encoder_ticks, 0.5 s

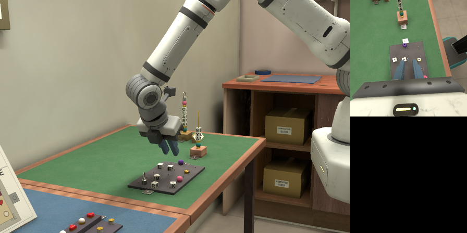R joints -13 44 100 -34 61 -34, 557 6 79, -19 -54 -82, -94 33 0, 21. Torso joints 572. Base. Camera 358 1130 430, 16 -96 -22, -99 -16 -2
1897,2554,3186,1664,2738,1662,21,572,0,0,2048

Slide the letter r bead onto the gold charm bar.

1806,2652,3044,1736,2804,1700,21,572,0,0,2048
